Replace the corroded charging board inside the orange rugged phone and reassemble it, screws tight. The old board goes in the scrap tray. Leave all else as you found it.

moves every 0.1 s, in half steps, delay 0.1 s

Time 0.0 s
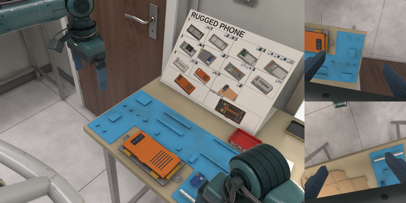C542 R539630298500600500433500574110e570587231 L462610394500600500432500574110e396565357

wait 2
L497500500
L491498501500498500500
L487498502500494500500
L482498503500492497500e485500493
L478498504500492497500e479500491
L472498503500490497500e476502490
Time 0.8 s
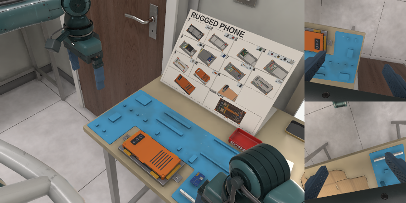C542 R539630298500600500433500574110e570587231 L460610394500600500430500572110e394565356

L468498504500488497500e473506490
L465500503499486496500e469508488
L461502501498484497500e466510488
L460504500496484495500e466512488
L459506498496484495500e462516486
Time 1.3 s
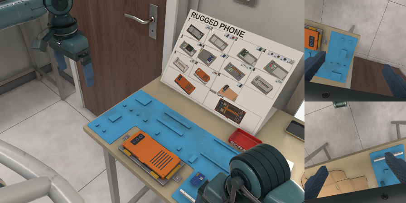C542 R539630298500600500433500574110e570587231 L451609395504600500422503562110e386567354

L460510497495484494500e461520487
L461514494494484492500e461524487
L464518492494484492500e461528487
L469520488491484491500e462532488
L475524486491484491500e466534490
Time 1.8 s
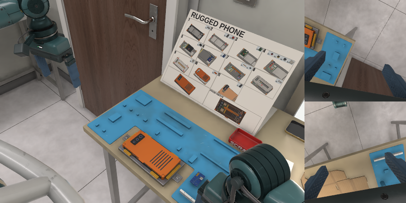C542 R539630298500600500433500574110e570587231 L441612394511599498415510551110e375573350

L480528483490486490500e468542494
L487530479489488491500e472544496
L496532478487490489500e476546498
L506534474487492489500e481550501
L514532472487496489500e490548507
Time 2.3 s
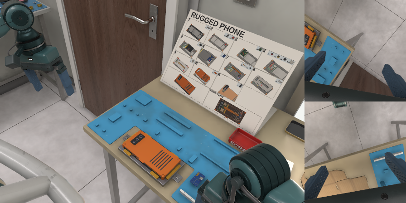C542 R539630298500600500433500574110e570587231 L435619390520597491410522538110e367584348

L522530469486498491500e494548509
L530528466487500492500e499550513
L537526463487502492500e509546519
L543522461490504493500e514546522
L548516460491508494500e518542524
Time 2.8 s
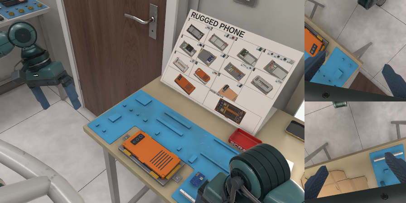C542 R539630298500600500433500574110e570587231 L441628381530593479412536531110e366597351

L550510456492510496500e523534525
L551508455493510498500e529526526
L549504455496512498500e532522526
Re499498498 L550500453497514500500e534514527
L546496454501514502500e537506527
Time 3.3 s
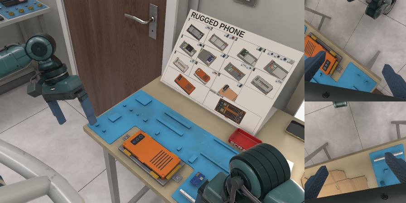C542 R539630298500600500433500574110e570586231 L454631369531590470416541536110e373606358

Re499498498 L547492449502514503500e541496529
L541492450505514506500e542490524
Re499498498 L533490456508512507500e538484522
L528492460509512506500e535478517
L523492463510510507500e533474515
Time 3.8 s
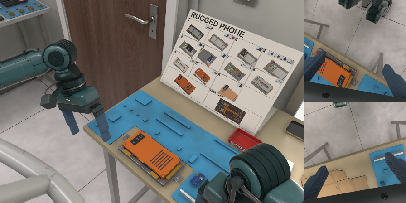C542 R539630298500600500433500574110e569586231 L465630357524592469420537547110e383604364

Re501506502 L517492465511510509500e532472514
L512492469511508509500e527468510
L508492474514508509500e528464507
L506492478514506509500e524464505
L503494480514504509500e520466503
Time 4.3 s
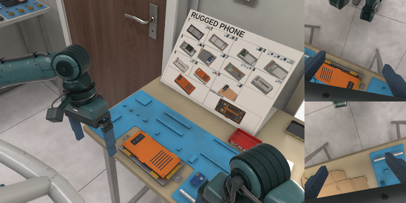C542 R539630298500600500433500574110e570586231 L469627348514596477422525557110e391596367

L499494486513502508500e517468500
L496496488513502508500e513468498
L496496491513502508500e512466496
L495496494513500508500e511466495
L496496495512500506500e506472495
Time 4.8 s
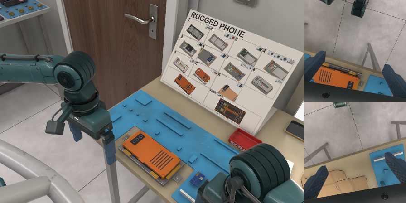C542 R539630298500600500433500574110e570586231 L469626344506599489422511561110e396588367

L495496496509498506500
L496496498508498504500e504480495
L496498498508500504500
L496498498507500502500
Le499490496
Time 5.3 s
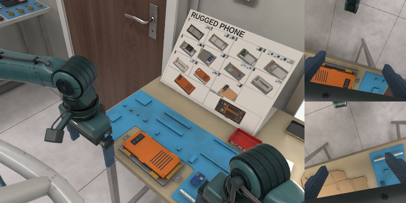C542 R539630298500600500433500574110e570587231 L468625343501600498421502561110e398581366

L498500501501500502500
hold
hold
R485476496500516500483
R469454491500530500500
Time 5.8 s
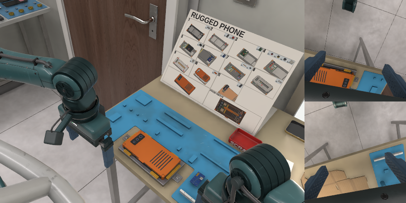C542 R539630298500600500433500574110e570587231 L468625343500600500421500561110e398580365

R462442488500536500500
R463444490500538500500
R464446492500538500500
R466450490500540500500
R478468494500564500500
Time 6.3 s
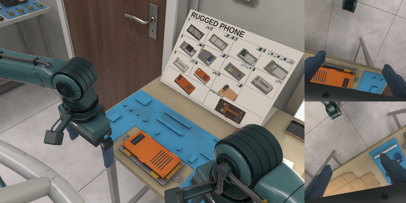C542 R530617296500600500459500591093e566578232 L468625343500600500421500561110e398580365

R493490498500590500500e487468489
R500500500501604502500e489470485
R500500500501604502500
R500500500500604500500
R500500500500598500500 L500500500
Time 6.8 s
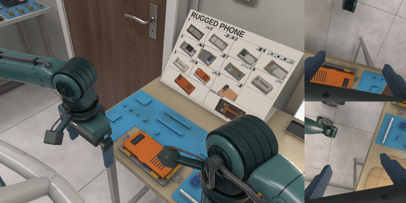C542 R527613295500600500535500594093e563570230 L468625343500600500421500561110e398580365

R501500502500562500500e491480491
R500500500500524500500
R500500500500504500500
hold
hold
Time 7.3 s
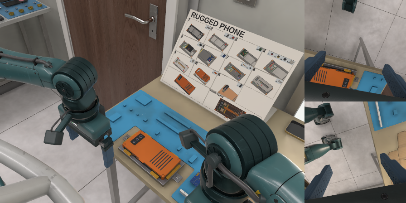C542 R527613295500600500574500567093e561566229 L468625343500600500421500561110e398580365

B501502500
B503506501
B505511502
B507516502
B509520503
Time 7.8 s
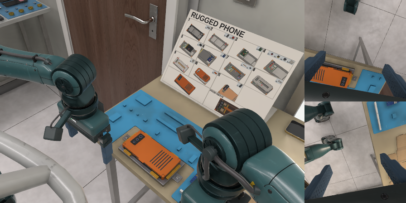C542 R526613299500600500574500568093e560566232 L466625346500600500421500561110e397580368

B511524504
B513527504
B515530504
B516532505
B516535505
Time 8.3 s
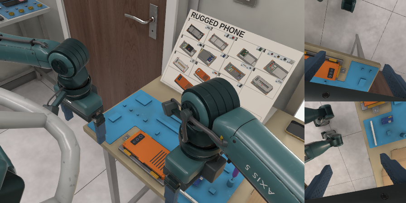C542 R521613315500600500573500569093e556566247 L461625361500600500420500560110e391580381

B517537505
B518538506
B518539506
B518539506
B518539506
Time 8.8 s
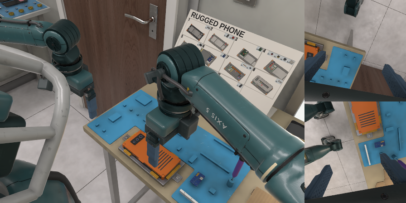C542 R513613337500600500571500570093e550566269 L452625382500600500419500558110e382580400

B518538506
B517536505
B516533505
B515531504
B513528504
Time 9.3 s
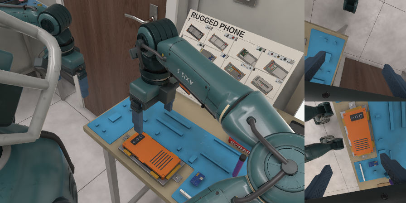C542 R505613358500600500570500572093e543566292 L442625403500600500418500557110e372580419

B512525504
B510522504
B508518502
B506513502
B504508501
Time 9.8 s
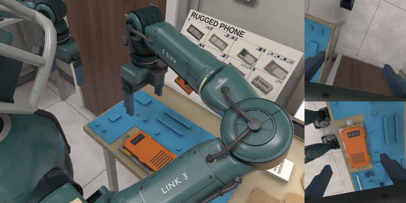C542 R499613372500600500569500572093e538566307 L437625415500600500417500556110e366580432

hold
hold
hold
hold
hold
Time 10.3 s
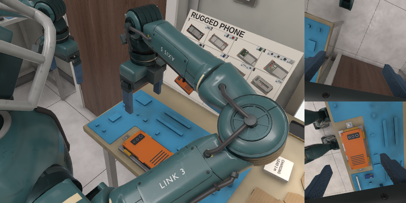C542 R499613373500600500569500572093e537566309 L436625416500600500417500556110e365580433

R499536498
R500572497
R500592497
R499594496
R499588496
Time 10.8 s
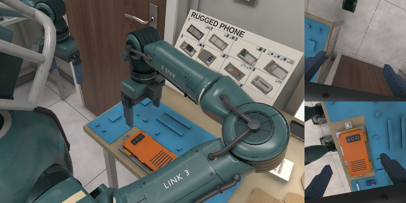C542 R499625372500600500569500572093e540571310 L436625416500600500417500556110e365580434

R500570497e509524506
R499540498
hold
R500500500
hold
R500500500
hold
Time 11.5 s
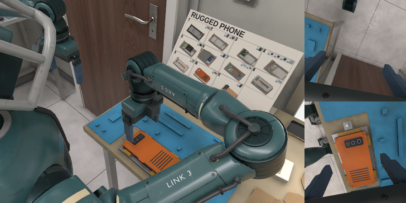C542 R498640372500600500569500572093e542576311 L436625416500600500417500556110e365580434

R507510492500498500500
R517528480
R526544468
R527548466
R523550473
R512556486
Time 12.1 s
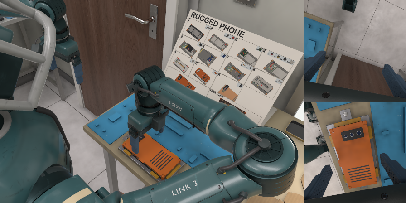C542 R503647366500600500568500573093e546581305 L436625416500600500417500556110e365580434

R503548498
R500530500
hold
R500502500
R500500500500500500460
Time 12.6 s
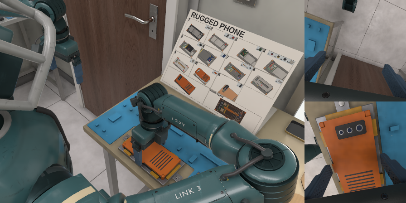C542 R504657364500600500568500573093e547586305 L436625416500600500417500556110e365580434

R500500500500500500460
R500500500500500500460
R501500502500500500460
R501500502500500500490
R501498502500500500490
R501494502500500500490
R501490502
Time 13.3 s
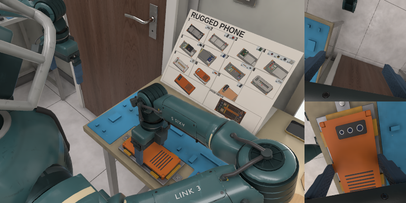C542 R504657364500600500568500573083e547586305 L436625416500600500417500556110e365580434

R501486502
R500488500
R500488500e498488497
R500486500
R504484502
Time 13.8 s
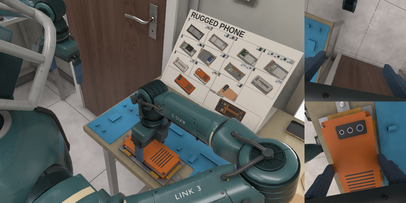C542 R504654364500600500568500573083e547584304 L436625416500600500417500556110e365580434

R534488510
R569496516
R590502521
R597500524
R598500525
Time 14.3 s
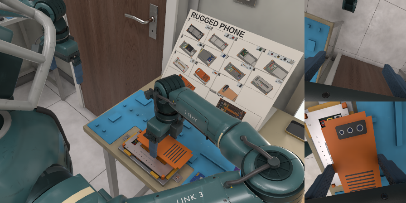C542 R517652367499600500568501573083e548586300 L436625416500600500417500556110e365580434

R598500525e504510495
R594500523e501504502
R587500521e501506504
R580500508502500499500e502506499
R572500494
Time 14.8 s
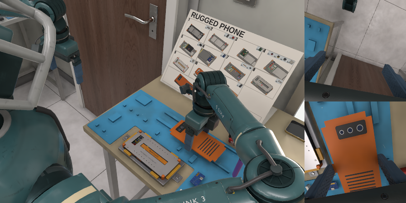C542 R542652373499600499568501573083e549588299 L436625416500600500417500556110e365580434

R562500477
R554504465
R541518468
R526532478
R512538489
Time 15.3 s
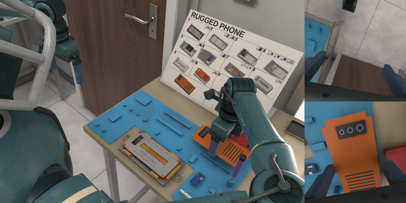C542 R557654368500600500568500573083e550591293 L436625416500600500417500556110e365580434

R505532496
R500522500
R500514500
hold
hold
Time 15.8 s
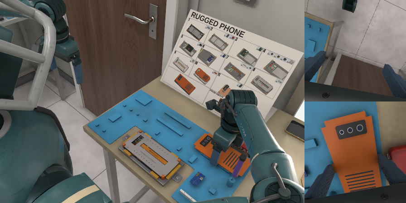C542 R559661366500600500568500573083e551594292 L436625416500600500417500556110e365580434

R500502500500500500510
R500502500500500500509
hold
hold
R498490501
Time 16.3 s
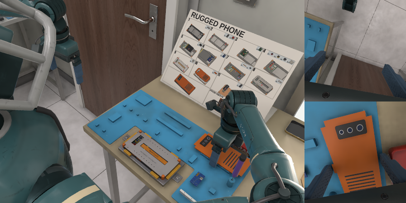C542 R559661366500600500568501573092e551594292 L436625416500600500417500556110e365580434

R498472501
R497454492
R494442475
R490442455500500500460
R485452439500500500460
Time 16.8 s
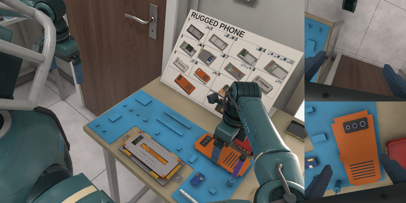C542 R558651363500600500568500573092e551591289 L436625416500600500417500556110e365580434

R483470433500500500460e494490430
R485486432500500500460
R487496448498500501462
R494500475
hold
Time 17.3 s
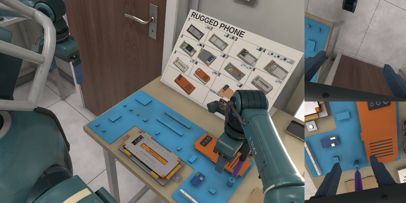C542 R554646348500600500568500573051e549590273 L436625416500600500417500556110e365580434

hold
hold
hold
hold
R514500485
R527500473501500502500
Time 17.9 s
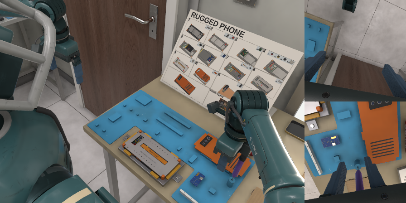C542 R554646347500600500568500573036e549590273 L436625416500600500417500556110e365580434

R530500470
R525500477
R515500487
hold
hold
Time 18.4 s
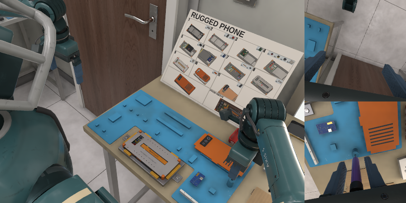C542 R560645342499600500568501573036e548592267 L436625416500600500417500556110e365580434

R498500501500500500464
hold
hold
hold
hold
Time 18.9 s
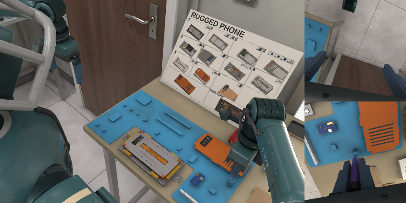C542 R560645342499600500568501573015e548592267 L436625416500600500417500556110e365580434

hold
R500498500
R500484500
R500468500
R500460500
R496462501500502500500
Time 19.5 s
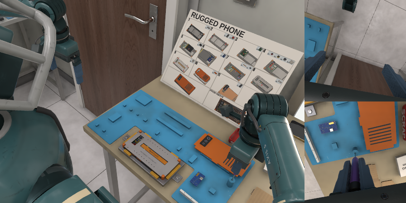C542 R560642342499600501568500573014e548591267 L436625416500600500417500556110e365580434

R472476513500514500500
R447492526500526500500e500480520
R430500534500532500500
R427502536498534501500
R427502536498536501500
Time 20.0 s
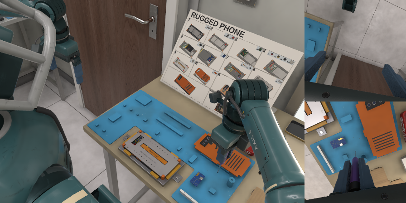C542 R549637347499600500581500559014e548587271 L436625416500600500417500556110e365580434

R424502535500538500500
R426500534500536500500
R427500536500536500500e495474548
R429502535500534500500e494472549
R434502531500540500500e493474548
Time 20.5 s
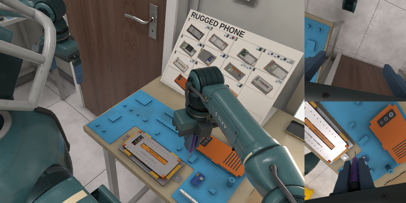C542 R529637357500600500596500530014e548582283 L436625416500600500417500556110e365580434

R460500520501566502500e491478529
R488500507501596502500
R500500500501612502500
R502500499500614500500
R500498500500614500500e490478500
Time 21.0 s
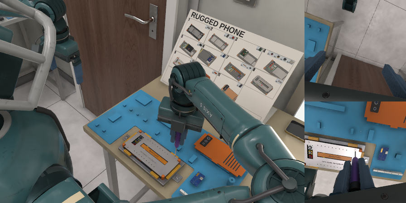C542 R522638360499600500590501456014e546576289 L436625416500600500417500556110e365580434

R500500500500614500500
R500500500500614500500
R500500500500614500500
R500500500500612500500e487476499
R500500500500614500500
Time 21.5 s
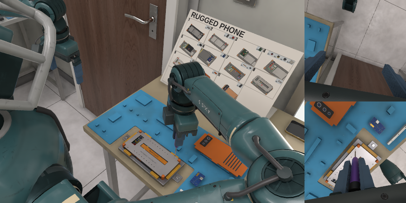C542 R522638360500600500508500400014e544572289 L436625416500600500417500556110e365580434

R500502500501614502500
R500502500501604502500
R500500500500566500500e490482503
R500500500500526500500
hold
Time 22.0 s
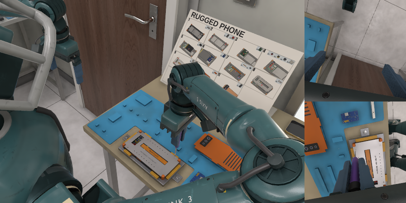C542 R522638360500600500434500425014e541566289 L436625416500600500417500556110e365580434

hold
R500500500498458501500
R500502500498422501500
R501508502500426500500
R500512500500452500500
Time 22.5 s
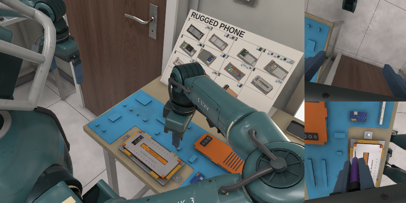C542 R522638360499600500462499408014e542568289 L436625416500600500417500556110e365580434

R500512500500474500500
R500508500
hold
R500508500
hold
hold
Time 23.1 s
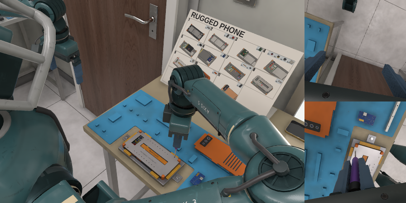C542 R522640360499600500477500403014e543570289 L436625416500600500417500556110e365580434

R500506500500456500500e501504502
R500506500500410500500
R500506500500390500500
R500506500500388500500
R500506500500388500500e510518500
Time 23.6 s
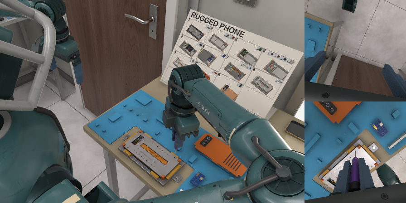C542 R522640360500600500529500404014e544573290 L436625416500600500417500556110e365580434

R500506500500388500500
R500506500500386500500
R500506500500388500500e507518500
R500506500501388502500
R500506500501388502500
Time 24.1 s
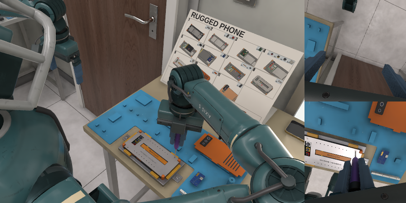C542 R522640360500600499599500485014e547577290 L436625416500600500417500556110e365580434

R500506500500388500500e507516500
R500506500500388500500
R500506500500386500500
R500506500500388500500e504514499
R500506500500388500500
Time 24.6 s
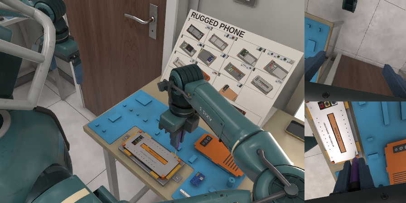C542 R522640360500600500572501570014e548582290 L436625416500600500417500556110e365580434

R500506500500388500500
R501506502500388500500
R501506502500388500500e504512499
R501506502500386500500
R501506502500388500500
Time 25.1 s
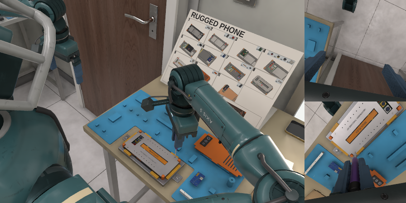C542 R522640360500600499467500594014e549585291 L436625416500600500417500556110e365580434

R501504502500388500500
R501504502503386500500e503512498
R500504500503386500500
R500504500500398500500
R500494500500448500500
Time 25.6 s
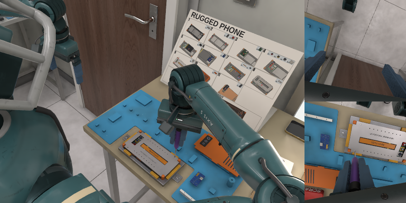C542 R522640360500600500402500521014e550589291 L436625416500600500417500556110e365580434

R500484500500508500500
R500484500500562500500e495478496
R500492500500592500500
R500498500500606500500
R500500500500608500500
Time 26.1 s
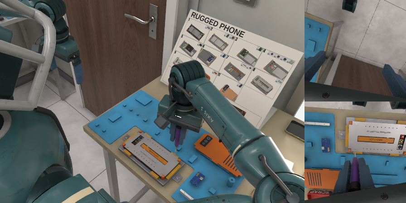C542 R522637360500600500415500553014e550586291 L436625416500600500417500556110e365580434

R500502500500608500500e496486498
R500500500500610500500
R500500500501610502500
R500500500501608502500e496486498
R500500500500608500500
